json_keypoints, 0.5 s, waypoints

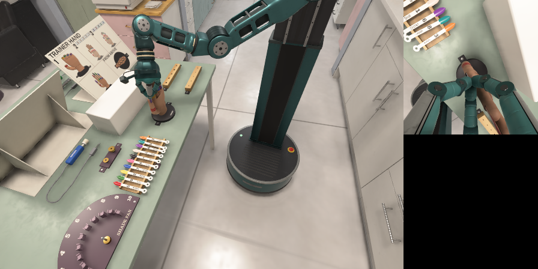R 452 -469 1037, 3 -22 -97, -79 -60 11, 0, tips 0 -6 152, 8 5 153, -7 4 152. Base. Camera 917 9 1556, -54 -30 -79, -41 91 -7
{"arm": {"points": [448.0, -442.5, 1154.1, 459.6, -463.4, 1036.1, 443.7, -475.3, 1038.3], "thumb": [0.0, -6.1, 152.3], "index": [8.0, 4.6, 153.0], "middle": [-6.7, 3.9, 151.9]}, "base": [0.0, 0.0, 0.000]}

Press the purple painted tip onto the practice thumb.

{"arm": {"points": [448.3, -443.2, 1157.6, 465.2, -460.2, 1038.9, 438.9, -480.0, 1042.6], "thumb": [0.0, -17.2, 152.6], "index": [15.8, 8.7, 152.4], "middle": [-14.5, 8.9, 152.3]}}
